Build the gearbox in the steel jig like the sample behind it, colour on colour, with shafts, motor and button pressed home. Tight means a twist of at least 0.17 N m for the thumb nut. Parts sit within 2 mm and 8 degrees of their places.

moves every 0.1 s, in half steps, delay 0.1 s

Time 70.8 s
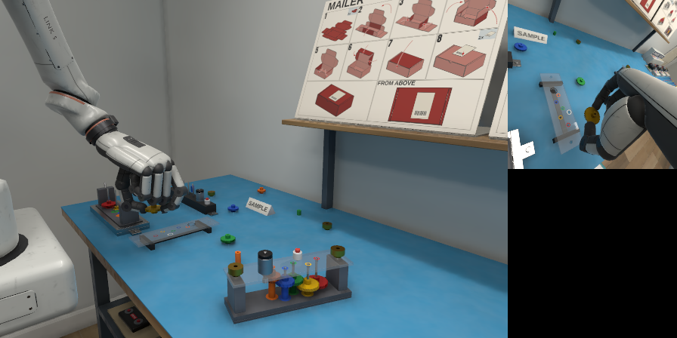C514 R443573443505600498599495490016t524540654i525591656m509564589r486561580l469560572e402427381

R462486557502462501500
R462486555502462501500
R463486552501464502500
R462486555501462502500
R462488555502462501500
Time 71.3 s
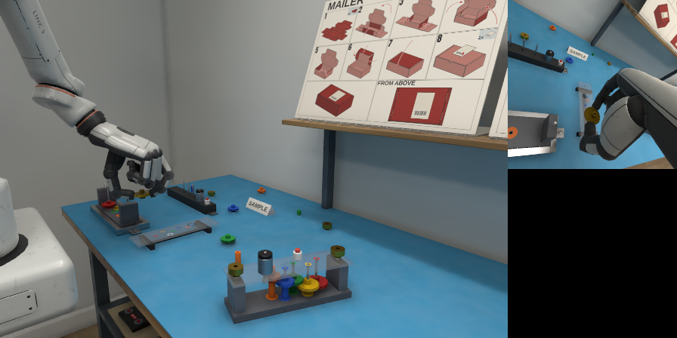C514 R432569459505600500597496525016t524540654i525591656m509564589r486561580l469560572e400427380

R460488555502462501500
R459488553501464502500
R459490552501464502500
R459490552502462501500
R459490552502462501500
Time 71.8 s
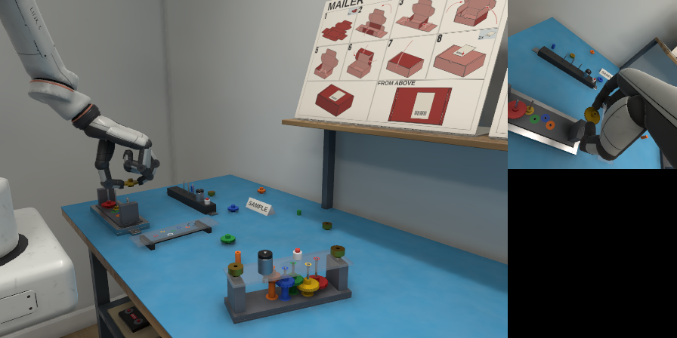C514 R421567474504600501582496557016t524540654i525591656m509564589r486561580l469560572e399427380

R461490553501464502500
R459492553501462502500
R459494552502462501500
R456496550502462501500
R459500547501466504500
